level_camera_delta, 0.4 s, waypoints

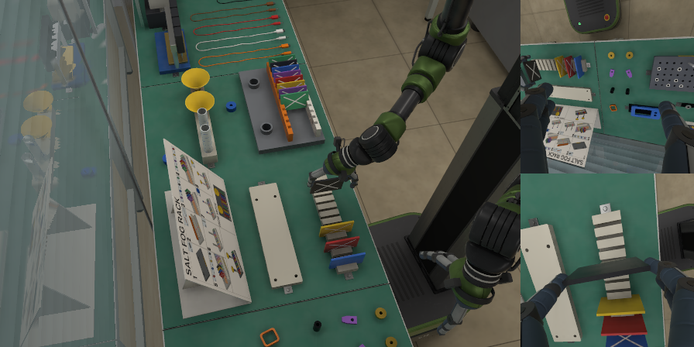R 202 1169 760, -11 98 13, 99 10 12, 101, tips 0 -57 145, 12 53 148, -12 69 147. L 354 928 342, -18 96 22, 5 23 -97, 126, tips 0 75 145, 12 -74 147, -12 -74 147. Base. Camera 1299, 0 83 56, 100 0 0

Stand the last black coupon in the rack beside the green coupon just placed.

R454462580480473552485t500517501i500475499m500500500 L501499501500500500500 B500500500
